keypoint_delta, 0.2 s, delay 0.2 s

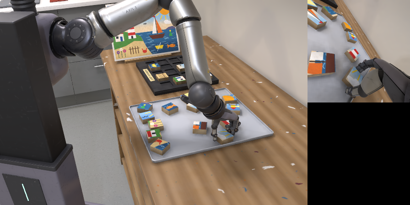R 185 585 785, 0 100 0, 88 0 47, 51, tips 12 7 105, 20 71 105, 6 72 106, -8 34 55. Base. Camera 610, -3 51 86, 100 5 0

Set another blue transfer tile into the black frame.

R501502501507499504490500495t500505500i500495500m500495499r500500500
